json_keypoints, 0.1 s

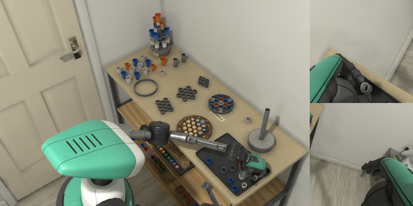R 455 -229 262, 0 0 -100, 100 0 0, 96, tips 15 -12 123, 21 106 124, 4 106 125, -13 107 122, -28 104 102. L 680 69 28, 3 -1 -100, -99 16 -3, 13, tips 15 -26 124, 15 -66 126, 6 -43 74, -10 -40 66, -21 -39 60. Base. Camera 154 -680 1395, 11 69 -71, 97 -23 -8
{"right": {"points": [454.7, -228.9, 381.8, 396.6, -228.9, 261.9, 512.6, -229.0, 261.7], "thumb": [14.9, -12.0, 123.1], "index": [21.1, 105.6, 124.2], "middle": [3.9, 106.3, 125.3], "ring": [-12.5, 106.7, 121.6], "little": [-28.2, 104.3, 102.2]}, "left": {"points": [675.9, 69.8, 148.0, 663.1, 71.7, 27.6, 696.0, 66.3, 28.6], "thumb": [15.0, -26.5, 124.3], "index": [15.0, -66.5, 125.8], "middle": [6.1, -43.1, 73.8], "ring": [-9.6, -40.0, 65.9], "little": [-21.5, -38.9, 59.6]}, "base": [0.0, 0.0, 0.000]}

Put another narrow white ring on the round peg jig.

{"right": {"points": [454.4, -228.8, 382.0, 396.4, -228.8, 262.0, 512.4, -228.9, 262.0]}, "left": {"points": [676.0, 69.6, 146.3, 666.8, 70.8, 26.0, 692.7, 66.5, 26.8], "thumb": [15.0, -29.7, 124.3], "index": [15.5, -59.3, 125.8], "middle": [5.9, -43.3, 73.3], "ring": [-9.7, -40.0, 65.5], "little": [-20.6, -38.9, 59.5]}, "base": [0.1, -0.1, 0.000]}
